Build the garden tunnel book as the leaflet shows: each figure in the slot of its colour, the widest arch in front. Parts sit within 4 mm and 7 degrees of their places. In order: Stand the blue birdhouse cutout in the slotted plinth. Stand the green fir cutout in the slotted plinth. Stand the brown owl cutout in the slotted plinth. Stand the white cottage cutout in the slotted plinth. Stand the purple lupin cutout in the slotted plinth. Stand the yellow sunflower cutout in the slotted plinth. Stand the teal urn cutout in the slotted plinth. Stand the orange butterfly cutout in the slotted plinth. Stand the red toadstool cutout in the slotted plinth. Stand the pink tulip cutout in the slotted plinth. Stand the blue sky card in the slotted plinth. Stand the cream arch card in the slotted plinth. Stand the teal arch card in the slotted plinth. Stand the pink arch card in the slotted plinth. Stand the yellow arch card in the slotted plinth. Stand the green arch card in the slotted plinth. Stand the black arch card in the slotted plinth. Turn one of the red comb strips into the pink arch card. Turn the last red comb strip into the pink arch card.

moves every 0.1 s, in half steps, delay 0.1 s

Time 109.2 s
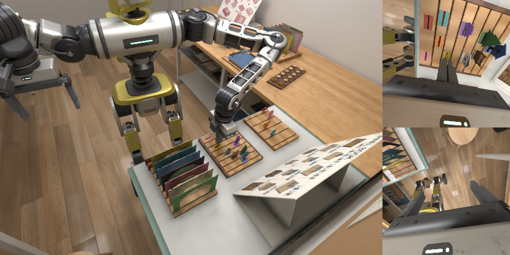C547 R413594347500600500407500462110e348541379 L532661378500600500549500413001e578587431

L500510500
L500508500
hold
hold
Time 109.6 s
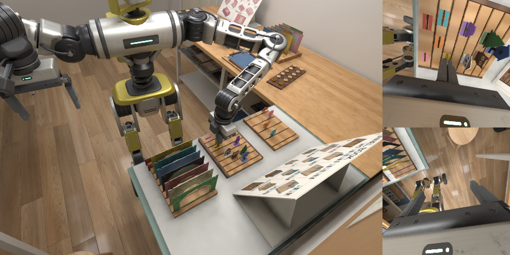C547 R413594347500600500407500462110e348541379 L532663378500600500549500413001e578588431

L500500500500500500513
hold
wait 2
L500498500
L500484500
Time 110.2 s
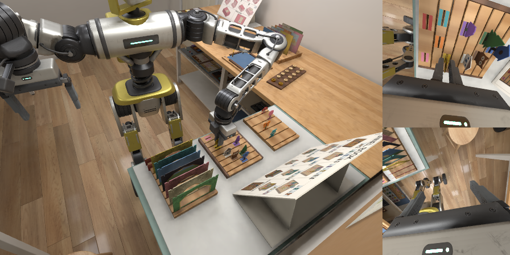C547 R413594347500600500407500462110e348541379 L532663378500600500549500413014e578588431

L500468500
L500454500
L504448502
L525458505
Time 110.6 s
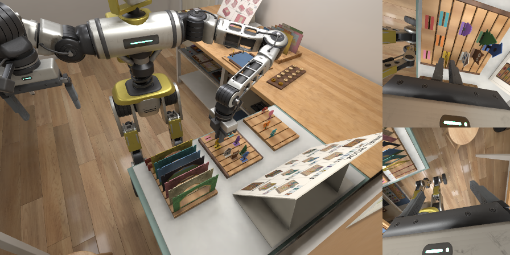C547 R413594347500600500407500462110e348541379 L532655378500600500549500413014e578585433

L552472512
L577486519
L593492522
L599496525
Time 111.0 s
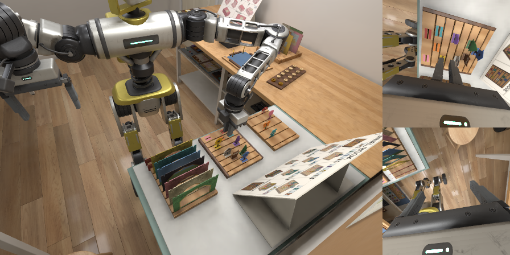C547 R413594347500600500407500462110e348541379 L545650381500600500549500413014e581582445

L601498525502500500504e505486562
L601500525
L601502525
L601504525
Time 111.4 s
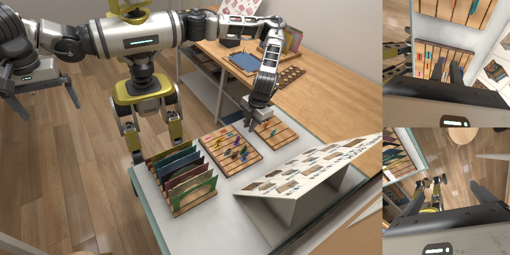C547 R413594347500600500407500462110e348541379 L566649386500600500549501413018e581580457

L599506525
L593512522
L583518521
L556522514
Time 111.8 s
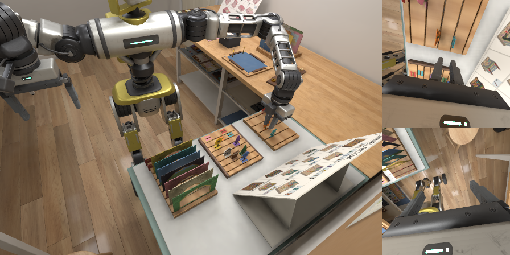C547 R413594347500600500407500462110e348541379 L587651391499600500549501413018e581581462

L527522507
L508514501
L502508500
hold
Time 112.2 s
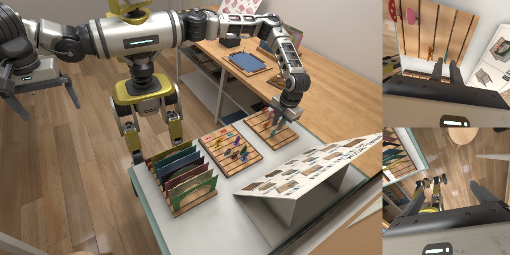C547 R413594347500600500407500462110e348541379 L593655393500600501549501413018e581581461

hold
hold
L498508500
L498520500
